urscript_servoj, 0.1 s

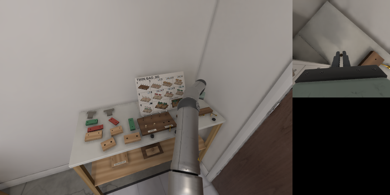R joints 28 69 -37 42 40 53 -11, 653 -526 52, 30 -28 -91, -69 -73 0, 9. Torso joints 450. Base. Camera 16 122 677, 77 -25 -59, -31 -95 0
servoj([0.4931, 1.2019, -0.6406, 0.7293, 0.6908, 0.9256, -0.1925])
rq_move(235)
set_torso([0.450])
set_base([0.000, 0.000, 0.0000])

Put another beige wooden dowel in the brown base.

servoj([0.4207, 1.0415, -0.5758, 1.0118, 0.6953, 0.8237, -0.3998])
rq_move(255)
